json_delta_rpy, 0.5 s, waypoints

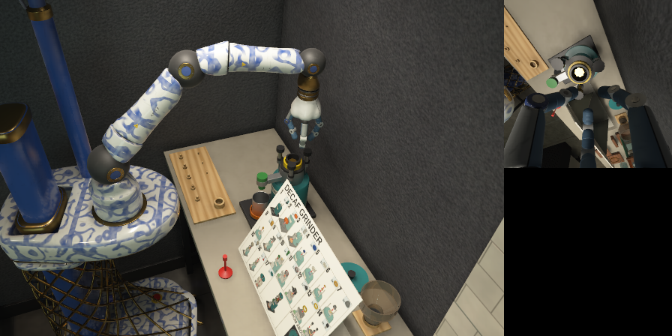R 612 105 1126, 0 -2 -100, 76 -65 1, 36, tips 0 -26 147, 23 13 147, -22 13 146. Base. Camera 376 -935 1957, 6 74 -67, 100 -6 2

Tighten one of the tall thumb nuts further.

{"arm": {"position": {"x": 13.7, "y": 15.4, "z": -1.7}, "rotation": {"roll": 0.3, "pitch": 0.8, "yaw": 49.4}, "thumb": {"thumb_x": 0.0, "thumb_y": -0.2, "thumb_z": 0.1}, "index": {"index_x": -0.1, "index_y": -0.1, "index_z": 0.0}, "middle": {"middle_x": -0.2, "middle_y": 0.6, "middle_z": 0.2}}, "base": {"forward": 0.1, "left": -0.1, "turn_left": 0.0}}
